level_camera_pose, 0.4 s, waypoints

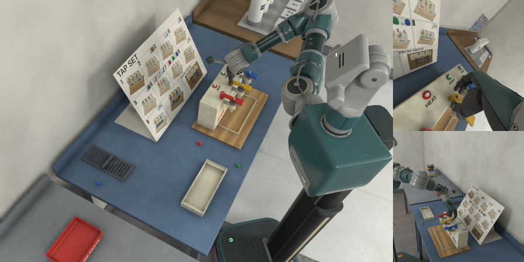R 219 1037 1057, 7 100 1, 15 -2 99, 25, tips 15 27 124, 24 67 125, 6 67 125, -10 39 64, -21 40 59. Base. Camera 2042, 5 80 59, 100 -7 0
R555759514507600501515498599025t500500500i500500500m500500500r500500500l500500500 B500500500

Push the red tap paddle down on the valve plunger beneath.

R555754514507600501515498599025t501500500r500501501l500500501
